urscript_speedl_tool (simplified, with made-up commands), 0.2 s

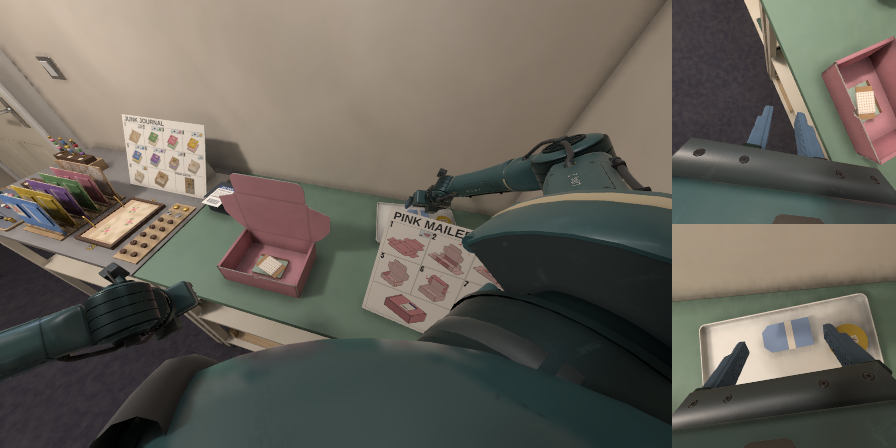R 327 566 636, 5 83 56, 99 1 -11, 102. L -333 464 195, -31 87 37, 78 1 62, 30. Base. Head -33 46. Camera 632, 0 72 69, 100 0 0

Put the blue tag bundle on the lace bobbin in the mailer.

right: speedl(in_tool([-0.008, 0.000, 0.025, -0.01, 0.00, 0.02]), a=5)
right: rq_move(19)
left: speedl(in_tool([0.000, 0.000, 0.000, 0.00, 0.00, 0.00]), a=5)
left: rq_move(185)
set_base([0.000, 0.000, 0.00])
set_head([0.00, 0.00])
